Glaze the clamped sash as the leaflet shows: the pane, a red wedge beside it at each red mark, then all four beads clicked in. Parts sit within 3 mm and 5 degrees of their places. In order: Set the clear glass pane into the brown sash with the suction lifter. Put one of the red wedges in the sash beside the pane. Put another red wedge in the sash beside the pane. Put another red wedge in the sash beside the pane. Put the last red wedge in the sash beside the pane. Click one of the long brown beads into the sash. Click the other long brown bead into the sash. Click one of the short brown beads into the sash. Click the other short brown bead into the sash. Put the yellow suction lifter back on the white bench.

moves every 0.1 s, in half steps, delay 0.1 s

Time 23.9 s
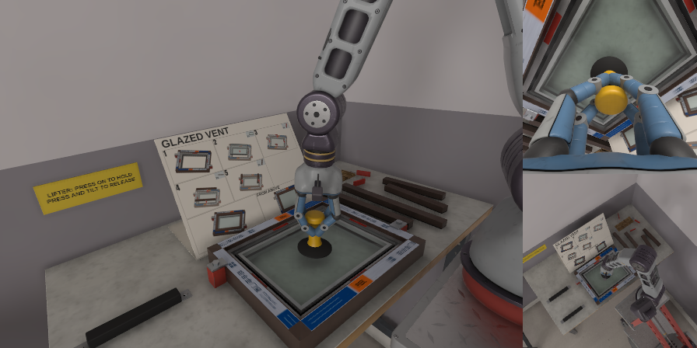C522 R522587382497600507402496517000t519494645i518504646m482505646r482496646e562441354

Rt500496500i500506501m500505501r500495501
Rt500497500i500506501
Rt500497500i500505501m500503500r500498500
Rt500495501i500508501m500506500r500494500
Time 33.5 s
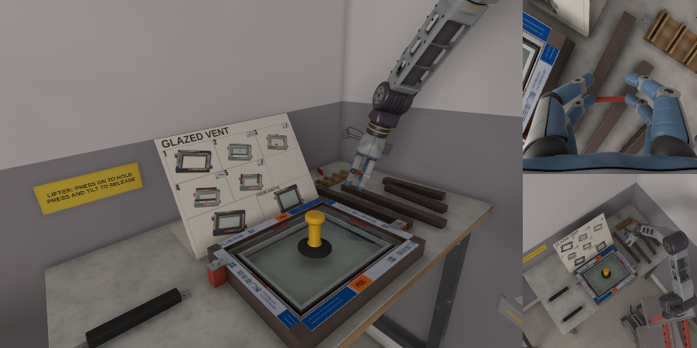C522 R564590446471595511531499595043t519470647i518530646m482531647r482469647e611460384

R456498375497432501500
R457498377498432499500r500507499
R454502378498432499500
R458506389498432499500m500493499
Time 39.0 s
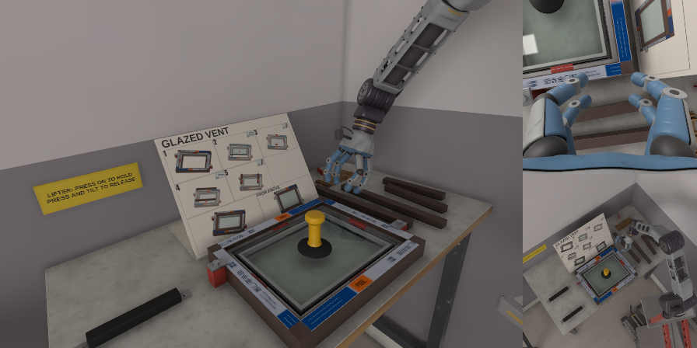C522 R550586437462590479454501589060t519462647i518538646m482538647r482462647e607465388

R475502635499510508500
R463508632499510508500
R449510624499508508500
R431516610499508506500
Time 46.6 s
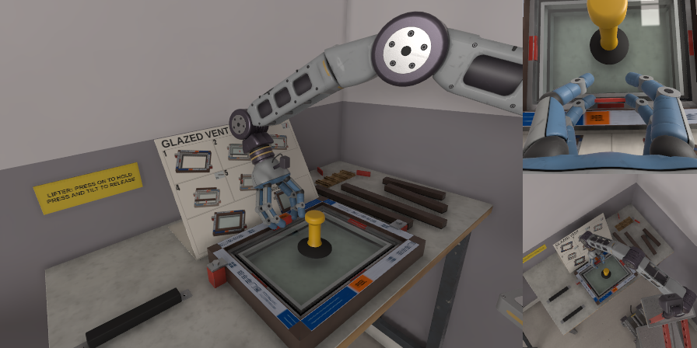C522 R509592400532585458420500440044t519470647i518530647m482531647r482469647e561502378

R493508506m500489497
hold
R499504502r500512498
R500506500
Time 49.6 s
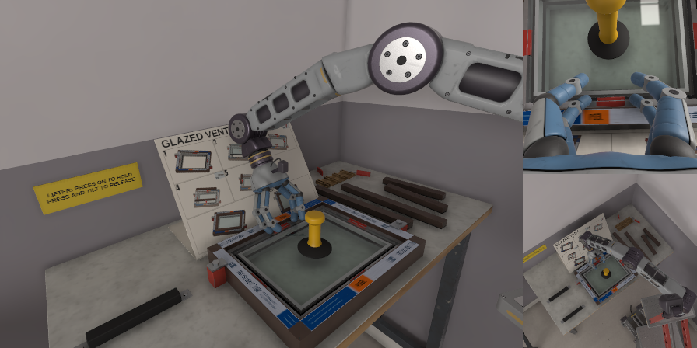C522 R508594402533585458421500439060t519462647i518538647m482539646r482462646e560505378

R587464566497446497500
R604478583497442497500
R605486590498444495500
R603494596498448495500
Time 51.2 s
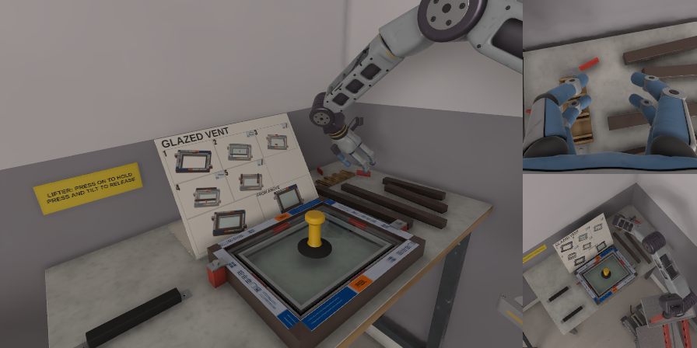C522 R578589480553579531551499414060t519462647i518538647m482538646r482462646e590486397

R549522584505444498500
R532520557504454500500
R517518531503466499500
R506508511502482501500
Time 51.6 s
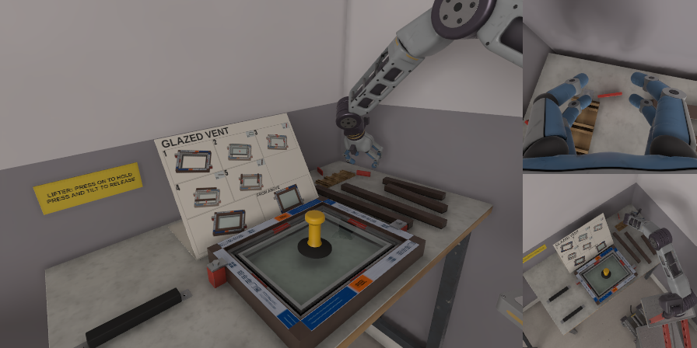C522 R588593498540577550579500438060t519462647i518538647m482538646r482462646e599485401

hold
hold
R500502500500500500500
hold
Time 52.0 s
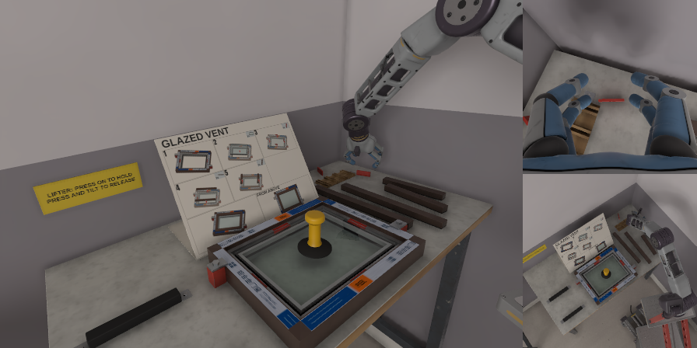C522 R589594499535577554583500445060t519462647i518538647m482538646r482462646e601484402

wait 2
R502512501
R503524499
R503530499
R500526500t500502500i500498500m500498500r500502500
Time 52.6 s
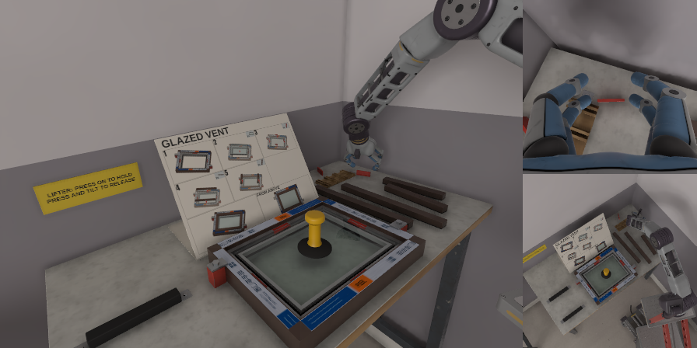C522 R589597499535577553583500445060t519462647i518538647m482538646r482462646e600486402

R500522500t500505500i500495500m500495500r500505500
R500520500
Rt500505500i500495500m500495500r500505500
Rt500504500i500495500m500495500r500505500
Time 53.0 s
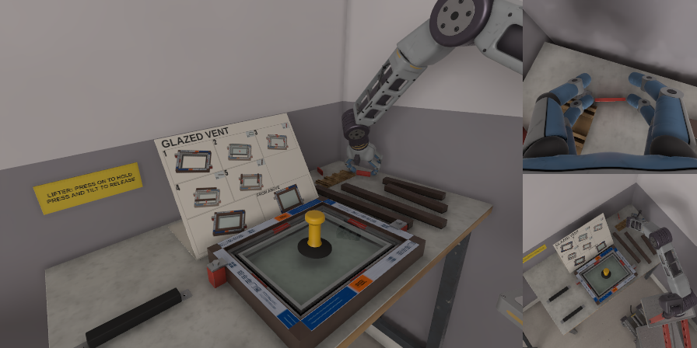C522 R589601499535577553583500445052t519466647i518534647m482534646r482466646e600488404

Rt500509498i500488498m500488498r500512498
R500500500t500502500i500499500m500499500r500501500
Ri500501500m500498500r500502500
hold
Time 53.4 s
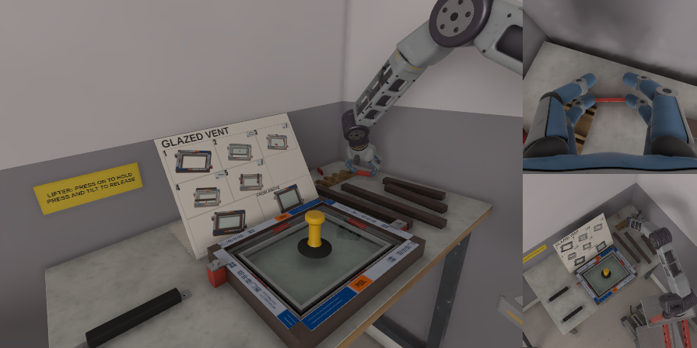C522 R589601499535577554583500445039t519472646i518528646m482532647r482468647e600489404

hold
R499476497500506500500m500497500r500503500
R495454491500516500500
R484442471500538500500
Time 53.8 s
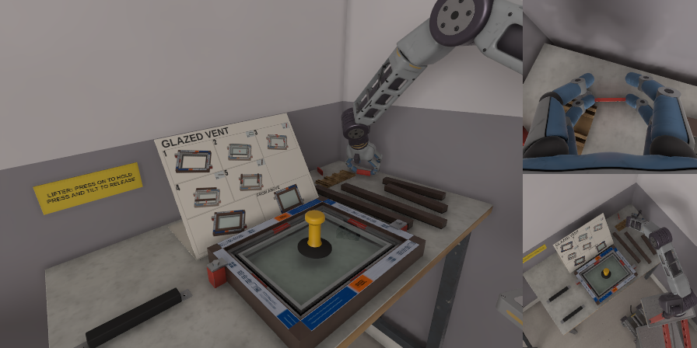C522 R589598499537577553582500443044t519471647i518530646m482532647r482468647e600488404

R470454448500560500500m500496500r500504500
R454456419500574500500
R444458402500578500500m500496499r500504499
R436458390498576499500m500495499r500505499
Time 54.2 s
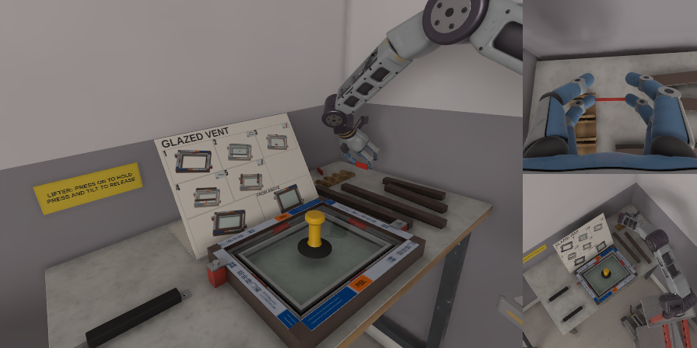C522 R583589487554577534552501415044t519470647i518530646m482532647r482468647e594487400

R435460387498574499500
R434462385498572499500
R434464385498572499500m500495499r500505499
R432468384498570499500
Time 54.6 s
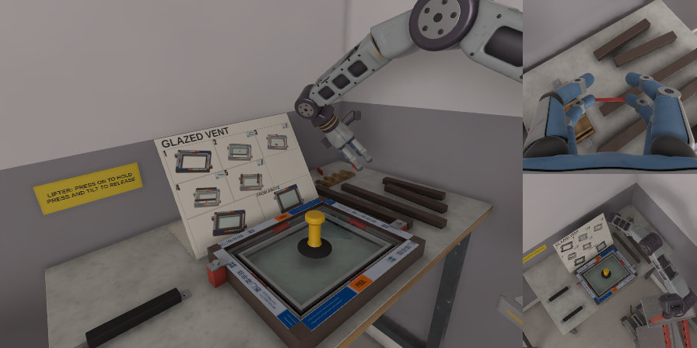C522 R571580463564577503504501400044t519470647i518530646m482531647r482469647e585490395

R431468386498568499500m500494499r500506499
R431470388498566499500
R429472387498566499500
R429474387498566499500m500494498r500506498
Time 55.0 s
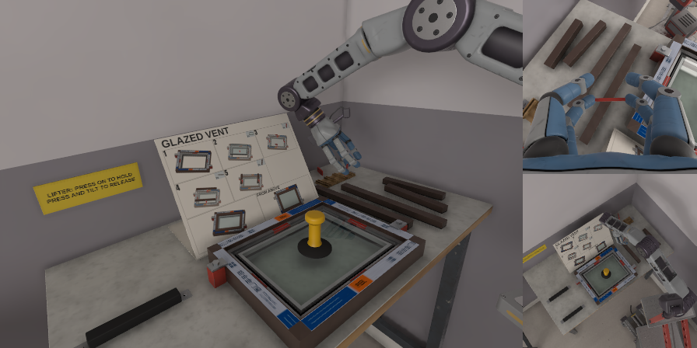C522 R557574439558577475459501409044t519470647i518530646m482531647r482469647e580490391

R427476386498566499500
R426480388497566501500m500493498r500507498
R424482387499566502500
R423484389499566502500m500493499r500507499
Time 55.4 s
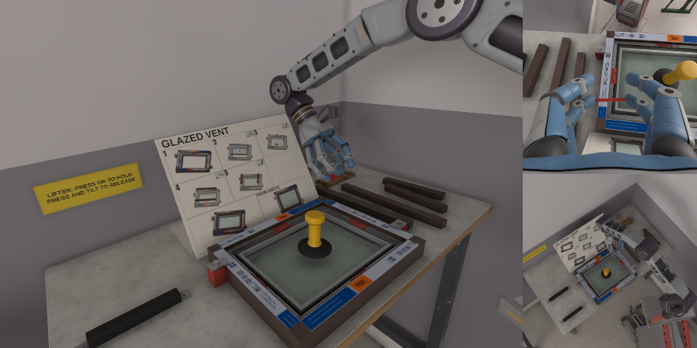C522 R541569416542577451424500435044t519470647i518530646m482531646r482469646e578486386

R422488388499566502500
R419494389497568501500
R416496390497568501500
R415502394499570502500m500492499r500508499
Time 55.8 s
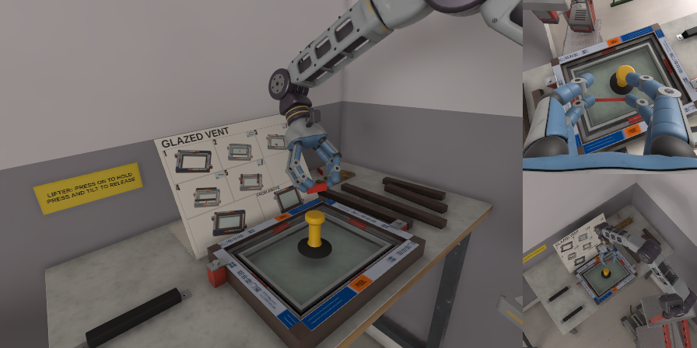C522 R527567396520577439405500470044t519470647i518530646m482531646r482469646e578477378

R413510393500570500500
R413522398500574500500
R412536401499576502500
R418552413499578502500
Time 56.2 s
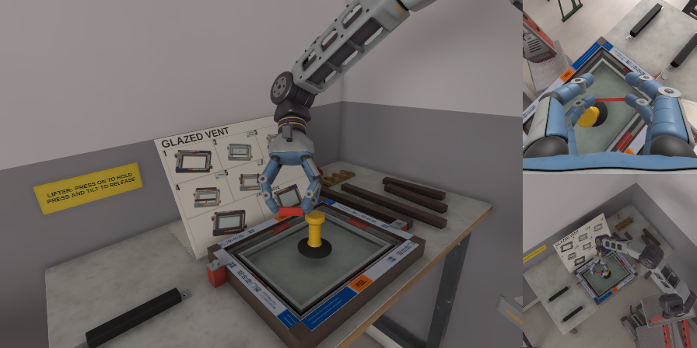C522 R506570372485577438403501524044t519470647i518530646m482531647r482469647e579468368

R427568426499576502500m500491499
R448578449501568503500r500509499
R468578469502560501500
R485568485500546500500
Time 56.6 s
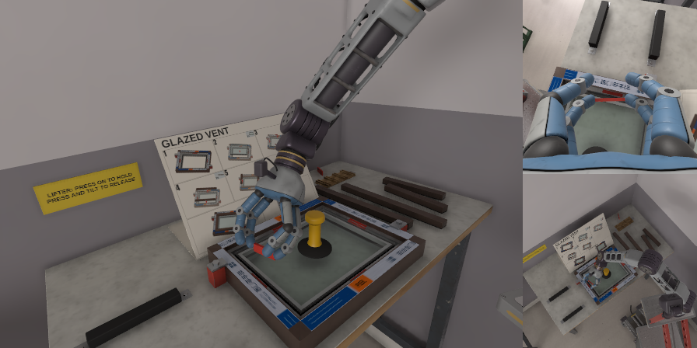C522 R492583359457576452425500566044t519470647i518530646m482531647r482469647e576466359

R495552491500532500500
R499530497502518501500
hold
Rm500490498
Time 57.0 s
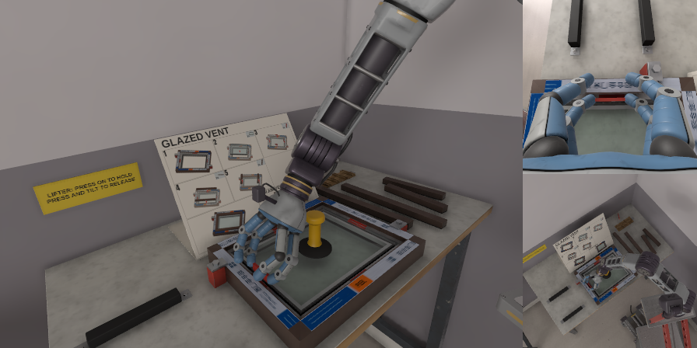C522 R490592358449577461440500580044t519470647i518530646m482531647r482469647e573468357

Rr500510498
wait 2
R499504502
R498506504m500490497
R498508504r500510497
R499506502
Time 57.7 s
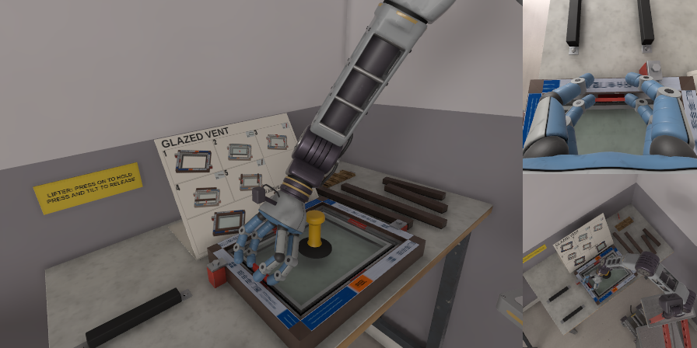C522 R490593358448577462440500580044t519470647i518530646m482531647r482469647e573468357

R500508500m500490498r500511497
R500508500
R500510500m500489498
R500508500500498500500
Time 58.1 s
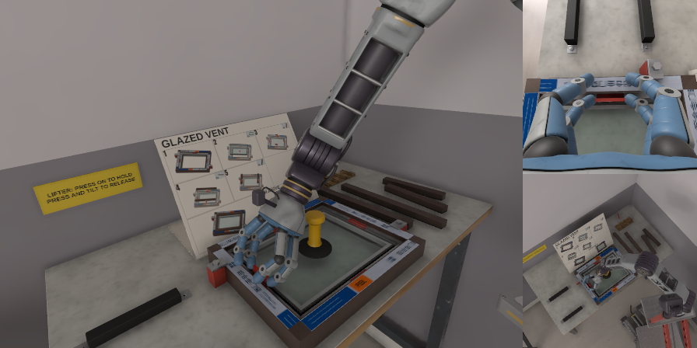C522 R490594359448577462440500580044t519470647i518530646m482531646r482469646e572469357

Rr500511498
hold
R500500500
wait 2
Rt500496499i500503500m500492498r500508498
Rt500493500i500507500m500496499r500503499
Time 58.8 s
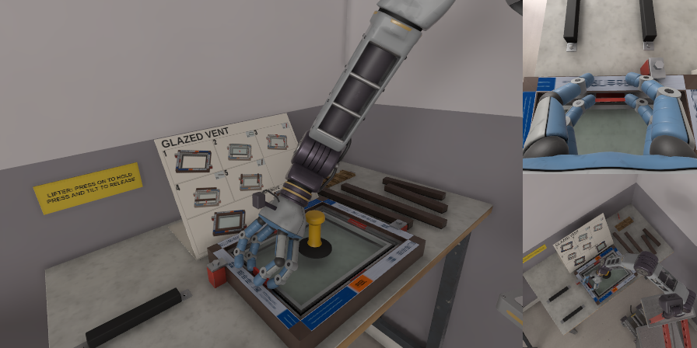C522 R490595359449577461439500579044t519470647i518530646m482531646r482469646e571470358

Rt500492500i500508500m500499499r500500499
Rm500501499r500499499
Rm500502500r500499500
Rm500503500r500498500
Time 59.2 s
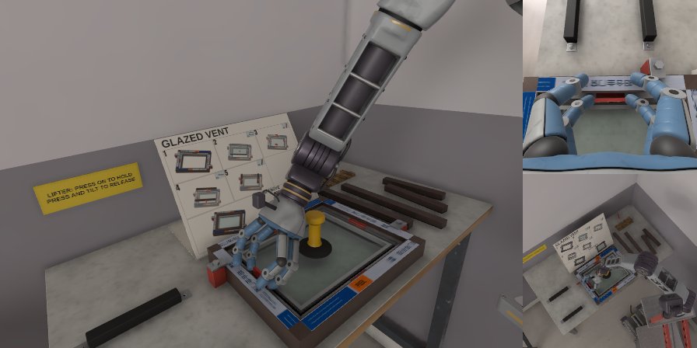C522 R490595358449577461439500579060t519462647i518538646m482532646r482467646e571470358

Rm500504500r500497500
Rm500505501r500495501
hold
R500498500
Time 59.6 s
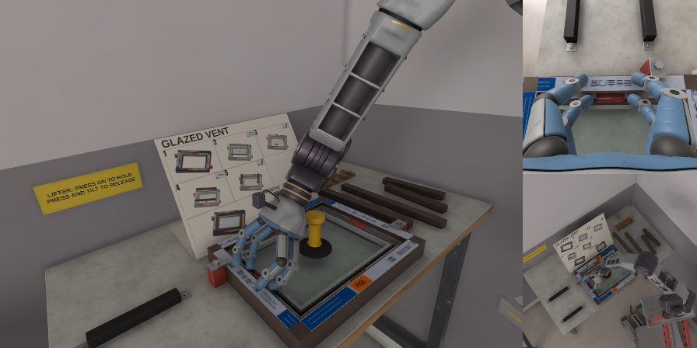C522 R490595359449577461439500579061t519462647i518538646m482536646r482464646e571470358

R500496500m500502500
Rr500499500
hold
hold
R506470511500510500500t500504500i500497500m500496500r500504500
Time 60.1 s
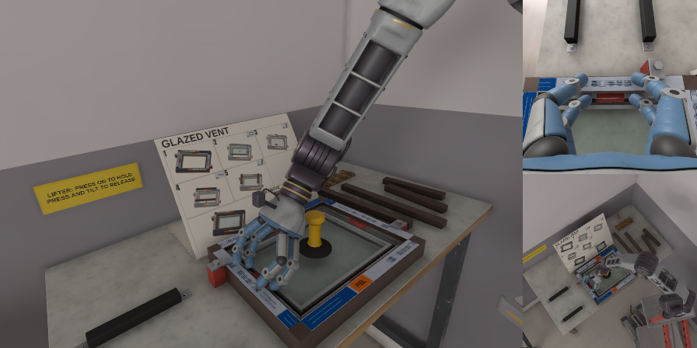C522 R490595359449577461439500579061t519462647i518538646m482539647r482462647e572469358

R517440527501520498500t500507500i500493500m500493500r500508500
R535420556501530498500t500510500i500490500m500490500r500511500
R550426582501536498500t500511500i500488500m500489500r500512500
R560430604501540498500t500511500i500488500m500488500r500512500
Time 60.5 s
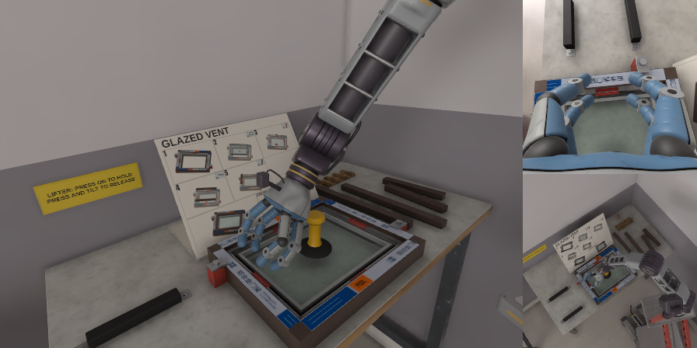C522 R493585364445577468449500586049t519468647i518533646m482533647r482468647e579462356

R562438609502538496500t500511500i500488500m500488500r500507500
R562446615502538496500t500505500i500495500m500495500r500506500
R562452615502536496500t500504500i500495500m500495500r500504500
R560458619502536496500t500507498i500491497m500490497r500512497
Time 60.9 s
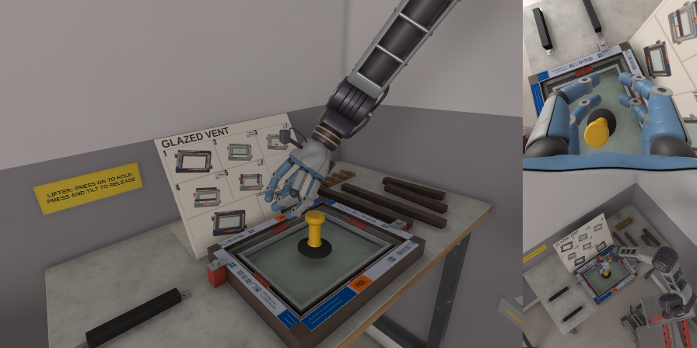C522 R504573383440578482471500596024t519480647i518521647m482521647r482479647e594453358

R559462621501536498500t500501500i500499500m500499500r500502500
R558466625501536498500i500500501m500500501
R556470624500538496500m500503501
R555474626500538496500
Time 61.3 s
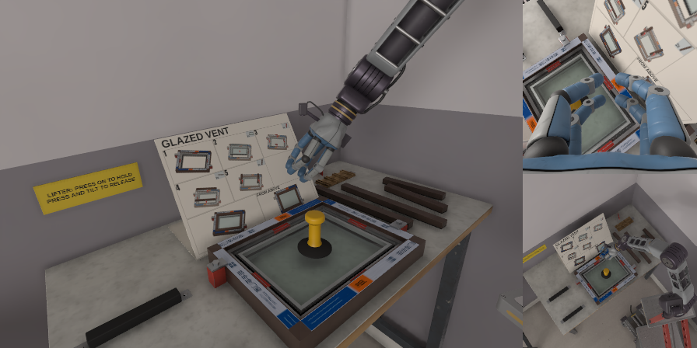C522 R518564412439579499499500600017t519483646i518517646m482517646r482484646e604449362

R554480628502538496500
R552486629501538498500
R549492630499540497500
R548498632500542496500
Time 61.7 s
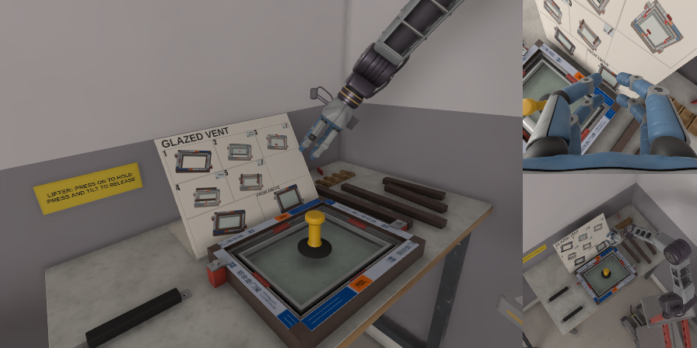C522 R529559438442580515525500597019t519482647i518517647m482517646r482483647e609451368

R546504633500542496500
R541510633501544498500
R539520632501546498500
R536532630499546497500
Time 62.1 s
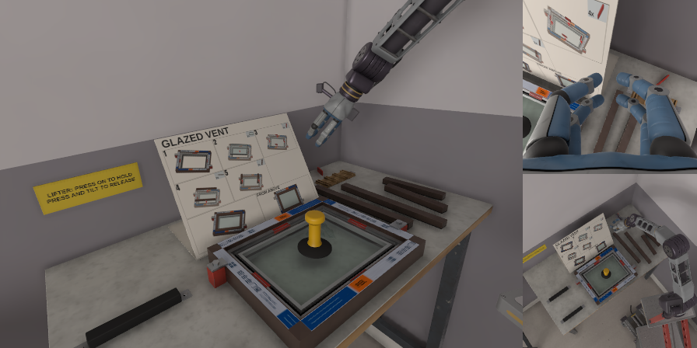C522 R538560465451582530552501585019t519482647i518517647m482517646r482483647e609456378

R532542629499548497500
R526556622499550497500
R518566610499550497500
R514570591499546497500
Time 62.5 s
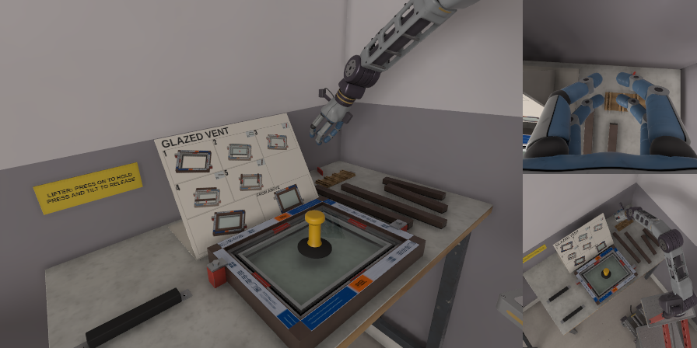C522 R546568492464583542577501564019t519482647i518517647m482517646r482483647e606469392

R508566569501540498500
R504560547501534498500
R500556530501528498500
R498544519501522498500
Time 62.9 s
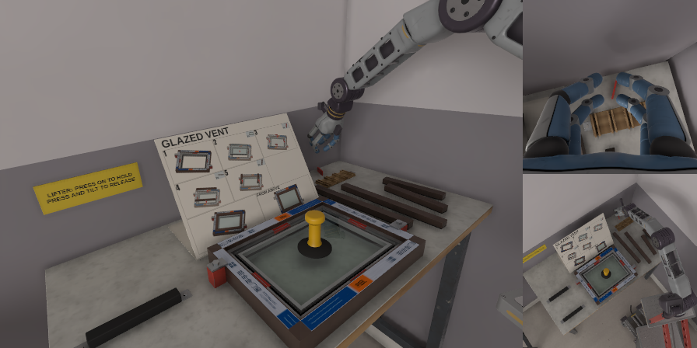C522 R548581507478584550592500539019t519482647i518517647m482517646r482483647e601484402

R497534512500518500500
R499530508498516499500
R498528504500514500500
R498528504500512500500
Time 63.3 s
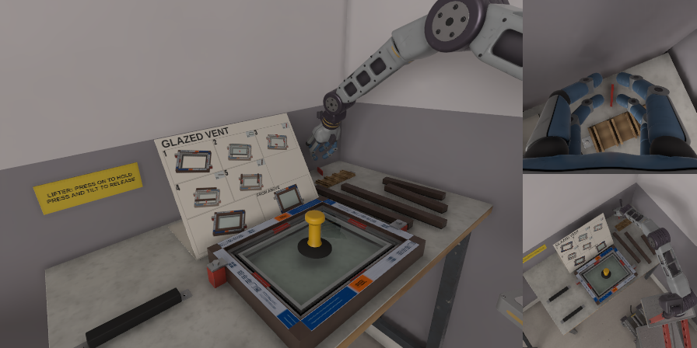C522 R549589510486585551597500526019t519482647i518517647m482517646r482483647e597491405

R498524504500512500500
R501518503
R500506500
hold
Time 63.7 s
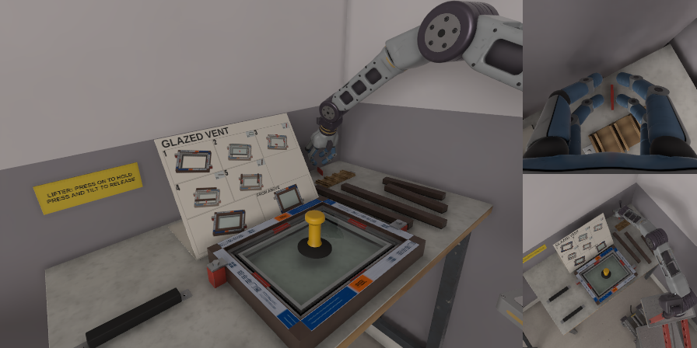C522 R548594511490585552598500519019t519482647i518517647m482517646r482483647e595495406

hold
hold
R503510503
R504518506
R504526506
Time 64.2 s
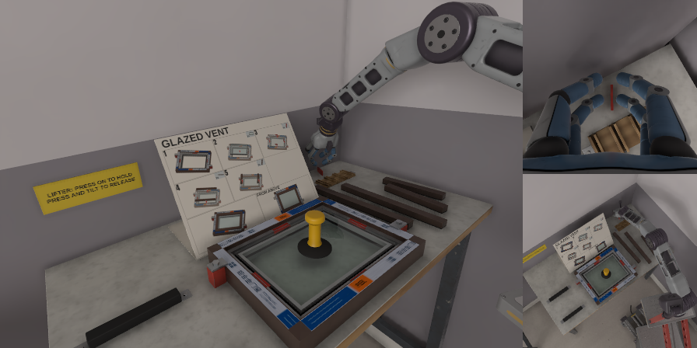C522 R549595511490585552598500519019t519482647i518517647m482517646r482483647e595496406

R503526503t500502500i500497500m500499500r500502500
R501526503t500505500i500494500m500496500r500506500
R502522501t500505500
R500514500t500505500i500494500m500496501r500506500
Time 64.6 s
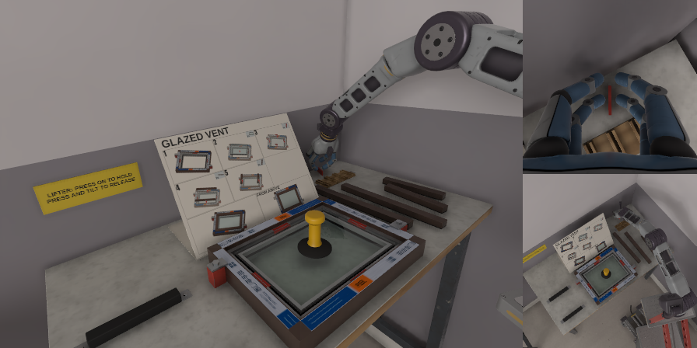C522 R549600512490585552598500519013t519485647i518514647m482516646r482486647e595499407

Rt500505500i500494500m500495500r500506500
Rt500505500i500494500m500495500r500506500
Rt500505500i500494500m500494500r500506500
Rt500505500i500496499m500497500r500502499
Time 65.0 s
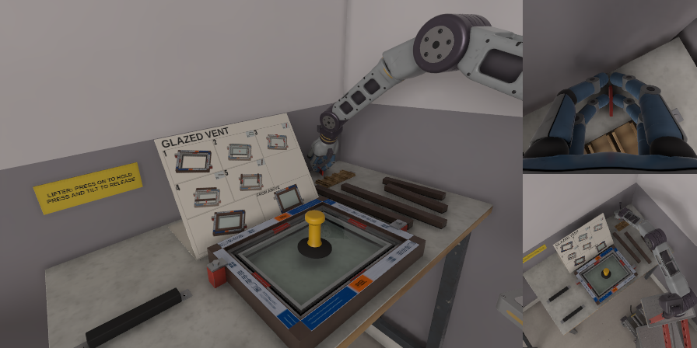C522 R549602512490585552598500519000t519492647i518507647m482511647r482492647e595500408

Rt500507497i500488494m500489495r500512494
Rt500517490i500474484m500474485r500527484
Rt500511493i500481489m500481490r500519489
Rt500503497i500492496m500492496r500509496
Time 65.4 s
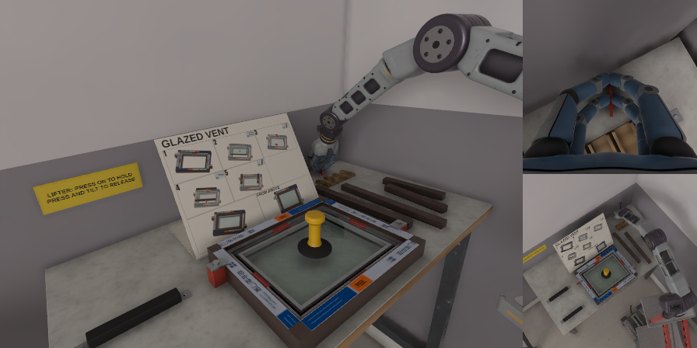C522 R549601512490585552598500519000t519495646i518505646m482509646r482494646e595500408

Rt500500499i500497498m500496498r500505498
Rt500500499i500498498m500496498r500505498
Ri500498499
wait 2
R500476500
R501452498500494500500
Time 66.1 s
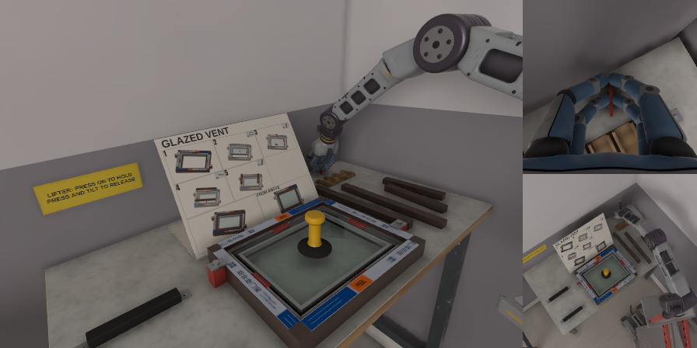C522 R549601512490585552598500519000t519492646i518505646m482510646r482493647e595500408

R501436492500482500500
R503442484498468499500
R502442464498456499500
R501442446500448500500i500497499
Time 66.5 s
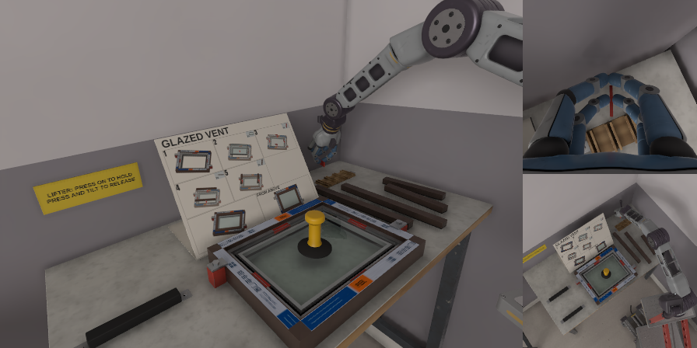C522 R549591510484585551595500530000t519492646i518505646m482510646r482493647e598492405

R501446426500444500500
R501458411500444500500t500502500
R499468395497444501500
R498474382497444501500
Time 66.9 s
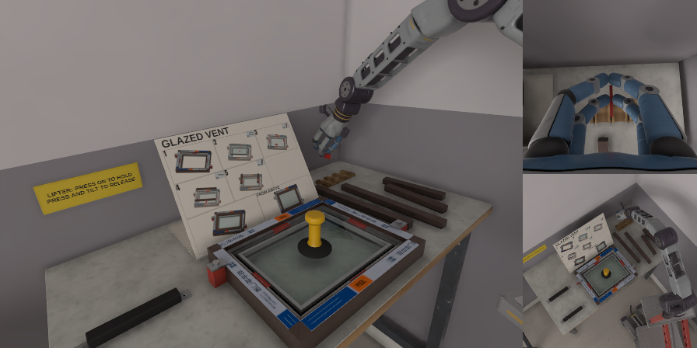C522 R549580497467585542578499562000t519492646i518505646m482510646r482493647e605477398

R498480373497442501500t500503499i500496498
R496488368498442499500
R495496365498444499500
R493500364498448499500
